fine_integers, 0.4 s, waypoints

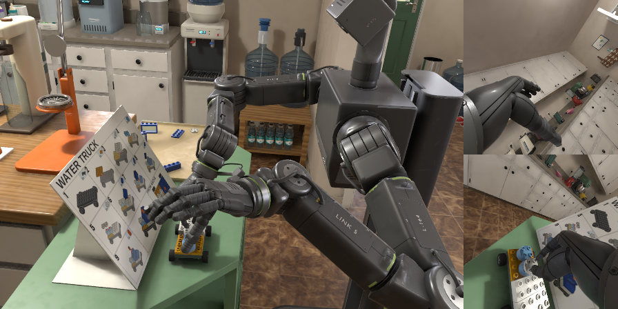R 444 185 91, 0 0 -100, 69 73 0, 4, tips 13 27 104, 13 51 105, 5 37 62, -9 34 55, -18 33 50. L 420 519 337, 66 56 -50, -38 -32 -87, 81, tips 13 10 103, 18 -89 104, 3 -90 105, -11 -90 102, -24 -88 86. Base. Camera 328 950 690, 3 -88 -47, -100 -6 4
44444,18522,9099,11624,29164,-20,385,1263,2734,10383,1326,5056,10502,510,3703,6210,-881,3376,5529,-1826,3313,5024,41995,51873,33731,-19405,8984,-5223,8060,1270,1031,10332,1772,-8903,10426,334,-8953,10525,-1053,-9009,10211,-2366,-8790,8573,0,0,0

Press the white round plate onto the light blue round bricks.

44472,18560,8771,11626,29164,-20,0,1424,4041,9937,1560,3691,9971,513,3673,5899,-842,3377,5268,-1746,3314,4800,42000,51870,33731,-19402,8986,-5218,8060,1261,1028,10332,1776,-8898,10428,333,-8947,10526,-1057,-9014,10208,-2366,-8785,8576,6,16,-4
